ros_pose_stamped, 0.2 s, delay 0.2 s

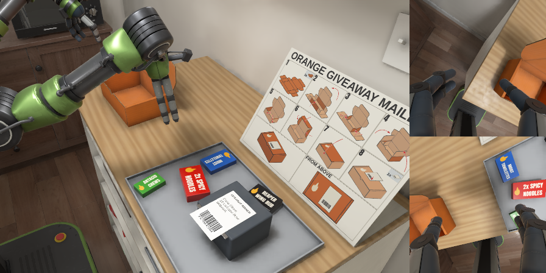R 527 -247 182, 19 10 -98, -29 -95 -15, 126, tips 0 -75 146, 12 74 146, -12 74 146. L 480 281 171, 32 2 -95, 42 -90 12, 78, tips 0 48 146, 12 -46 147, -12 -47 146. Base. Camera 235 -916 624, 41 67 -62, 85 -52 1
right_pose: {position: {x: 0.5271, y: -0.2468, z: 0.1819}, orientation: {x: -0.982, y: 0.152, z: -0.088, w: 0.064}}
right_gripper: {position: 0.1261}
right_thumb: {thumb_x: 0.0000, thumb_y: -0.0747, thumb_z: 0.1459}
right_index: {index_x: 0.0115, index_y: 0.0738, index_z: 0.1465}
right_middle: {middle_x: -0.0115, middle_y: 0.0743, middle_z: 0.1464}
left_pose: {position: {x: 0.4797, y: 0.2809, z: 0.1714}, orientation: {x: 0.961, y: 0.224, z: 0.160, w: 0.026}}
left_gripper: {position: 0.0781}
left_thumb: {thumb_x: 0.0000, thumb_y: 0.0484, thumb_z: 0.1457}
left_index: {index_x: 0.0115, index_y: -0.0464, index_z: 0.1469}
left_middle: {middle_x: -0.0115, middle_y: -0.0473, middle_z: 0.1465}
base: {forward: 0.0000, left: 0.0000, turn_left: 0.000}

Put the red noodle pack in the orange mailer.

right_pose: {position: {x: 0.5452, y: -0.3572, z: 0.1777}, orientation: {x: -0.957, y: 0.259, z: -0.130, w: -0.001}}
right_thumb: {thumb_x: 0.0000, thumb_y: -0.0747, thumb_z: 0.1460}
right_index: {index_x: 0.0115, index_y: 0.0731, index_z: 0.1468}
right_middle: {middle_x: -0.0115, middle_y: 0.0749, middle_z: 0.1456}
left_pose: {position: {x: 0.4633, y: 0.3067, z: 0.1811}, orientation: {x: 0.950, y: 0.274, z: 0.146, w: 0.045}}
left_gripper: {position: 0.0647}
left_thumb: {thumb_x: 0.0000, thumb_y: 0.0383, thumb_z: 0.1457}
left_index: {index_x: 0.0115, index_y: -0.0391, index_z: 0.1469}
left_middle: {middle_x: -0.0115, middle_y: -0.0384, middle_z: 0.1465}
